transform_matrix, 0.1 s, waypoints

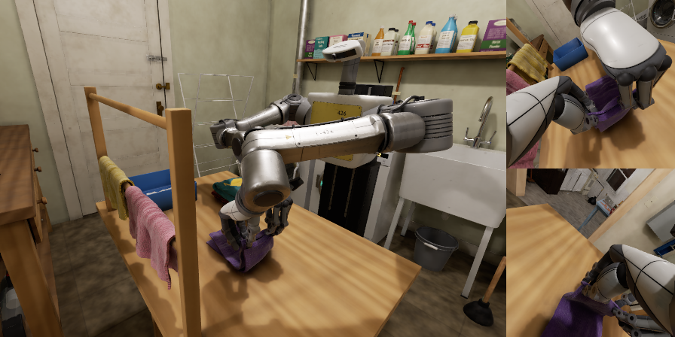R 613 161 889, 10 6 -99, -1 100 6, 3, tips 16 38 135, 25 57 137, 7 57 137, -11 52 132. L 707 159 890, -15 5 -99, 1 100 5, 2, tips 17 -43 133, 24 -61 136, 7 -62 135, -12 -56 131. Base. Camera 1026 521 1252, -63 -69 -34, -75 66 4
right matrix: -0.995 -0.006 0.102 0.613 0.000 0.998 0.062 0.161 -0.102 0.061 -0.993 0.889; gripper: 0.003; thumb: 0.016 0.038 0.135; index: 0.025 0.057 0.137; middle: 0.007 0.057 0.137; ring: -0.011 0.052 0.132
left matrix: -0.988 0.014 -0.155 0.707 0.006 0.999 0.050 0.159 0.155 0.049 -0.987 0.890; gripper: 0.002; thumb: 0.017 -0.043 0.133; index: 0.024 -0.061 0.136; middle: 0.007 -0.062 0.135; ring: -0.012 -0.056 0.131
base: 0.000 0.000 0.000

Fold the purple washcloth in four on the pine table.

right matrix: -0.995 -0.006 0.102 0.612 0.001 0.998 0.062 0.112 -0.102 0.062 -0.993 0.884; gripper: 0.000; thumb: 0.019 0.061 0.126; index: 0.021 0.041 0.130; middle: 0.006 0.048 0.132; ring: -0.011 0.051 0.131
left matrix: -0.988 0.032 -0.150 0.706 0.006 0.986 0.170 0.110 0.154 0.167 -0.974 0.885; gripper: 0.000; thumb: 0.018 -0.060 0.126; index: 0.023 -0.050 0.131; middle: 0.006 -0.055 0.132; ring: -0.012 -0.055 0.131
base: 0.000 -0.001 0.001
